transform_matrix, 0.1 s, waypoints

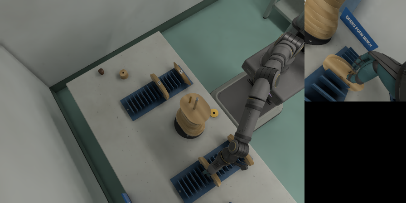R 664 258 115, 0 0 -100, 100 0 0, 25, tips 13 21 104, 17 58 105, 3 58 105. Base. Camera 895 234 1302, -15 -33 -93, -84 54 -6
matrix: 0.002 1.000 0.000 0.664 1.000 -0.002 -0.001 0.258 -0.001 0.000 -1.000 0.115; gripper: 0.025; thumb: 0.013 0.021 0.104; index: 0.017 0.058 0.105; middle: 0.003 0.058 0.105
base: 0.000 0.000 0.000

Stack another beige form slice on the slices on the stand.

matrix: 0.003 1.000 0.004 0.664 1.000 -0.003 -0.002 0.258 -0.002 0.004 -1.000 0.109; thumb: 0.012 0.021 0.104; middle: 0.003 0.057 0.105
